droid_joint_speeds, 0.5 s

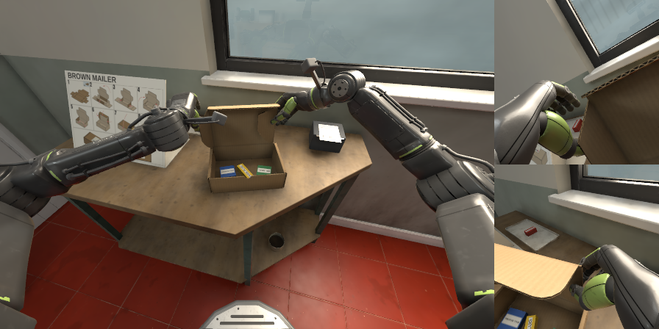R joints 78 35 -58 80 83 -60 44, 618 -83 170, -7 63 -77, 99 14 3, 0, tips 14 43 122, 22 57 125, 5 57 124, -13 54 122, -28 55 109. L joints 81 43 -73 116 15 -80 82, 600 154 190, 64 -2 -77, -76 -17 -63, 56, tips 14 -11 125, 21 -82 125, 4 -82 125, -13 -83 122, -27 -85 109. Torso joints 266. Base. Head 0 44. Camera 105 0 460, 72 0 -69, 0 -100 0

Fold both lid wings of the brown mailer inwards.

[0.00, 0.00, 0.00, 0.00, 0.00, 0.00, 0.00, 1.00, 0.000, 0.000, 0.000, 0.000, 0.000, 0.000, 0.000, 0.000, 0.000, 0.000, 0.000, 0.000, 0.000, 0.000, 0.000, -0.07, 0.03, 0.21, -0.09, 0.44, 0.23, 0.18, 0.43, 0.003, -0.002, -0.001, 0.000, 0.000, 0.000, 0.000, 0.000, 0.000, 0.000, 0.000, 0.000, 0.000, 0.000, 0.000, 0.001, 0.000, 0.000, 0.000, 0.00, 0.00]
